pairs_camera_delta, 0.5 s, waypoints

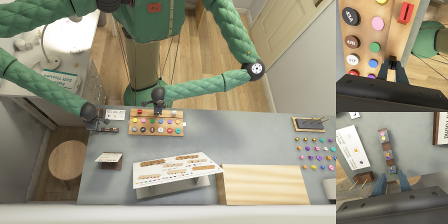R -413 84 1108, -11 42 90, 0 91 -42, 32. L -68 -3 1203, -10 42 90, 0 -91 42, 19. Base. Camera 1143, 10 -42 -90

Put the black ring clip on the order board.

R: position x=+0 y=+0 z=+1 grip=-12 | L: position x=+0 y=+0 z=+1 rotation rx=+0.0 ry=-0.2 rz=-0.5 grip=+17 | base forward=+0 left=+0 turn_left=+0.0
